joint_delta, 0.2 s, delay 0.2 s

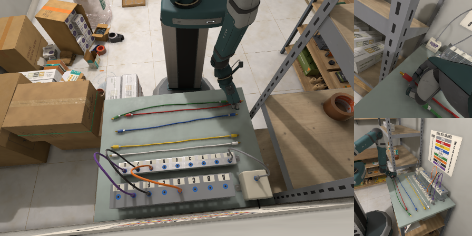R joints -30 58 131 -51 24, 415 235 11, -1 27 -96, 98 19 4, 0, tips 18 36 106, 19 53 107, 6 44 64. Torso joints 707. Base. Camera 884 -10 827, -44 -3 -90, -1 100 -3

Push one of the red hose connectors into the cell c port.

R532404552502360500t500505498i501495498m500501498 B500500500
